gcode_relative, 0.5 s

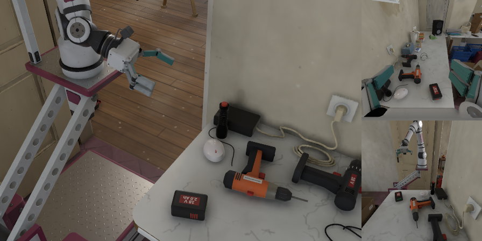R 73 -513 413, 19 -92 -33, -98 -19 -3, 120. Camera -591 -995 960, 64 41 -65, 54 -84 0

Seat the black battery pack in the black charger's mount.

G91 G1 X-13.8 Y-1.8 Z-49.5 A19.4 B0.5 C4.7 S120.0
